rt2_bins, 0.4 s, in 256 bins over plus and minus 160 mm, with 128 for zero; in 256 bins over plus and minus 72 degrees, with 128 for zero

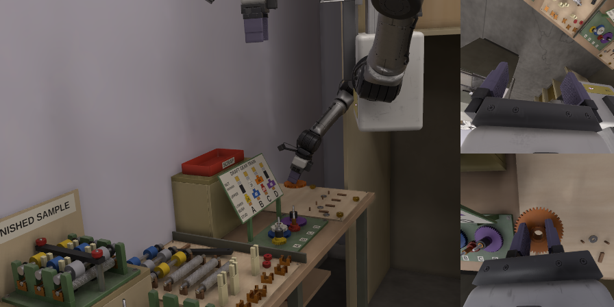R 319 -415 130, 40 -8 -91, -18 -98 0, 29. L 327 461 729, 0 0 -100, 0 -100 0, 94. Base. Camera 173 1678 756, 18 -95 -23, -98 -17 -7

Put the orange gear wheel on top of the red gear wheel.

0 111 202 131 128 128 148 254 128 128 128 128 128 128 0 128 128 128
